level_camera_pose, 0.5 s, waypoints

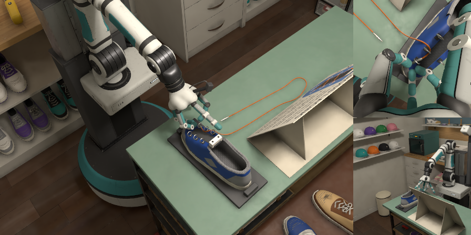R -18 1032 708, 38 86 -34, -85 19 -49, 13, tips 0 -15 133, 113 -36 129, 8 11 133, -8 12 133, -112 -37 130. Base. Camera 1114, -7 81 58, 100 8 0
R495758427538586466415519451013t500500500i500500500m500500500r500500500l500500500 B500500500

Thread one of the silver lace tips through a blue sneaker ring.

R496760426538586466415519452013t500501500m499500500r501499500
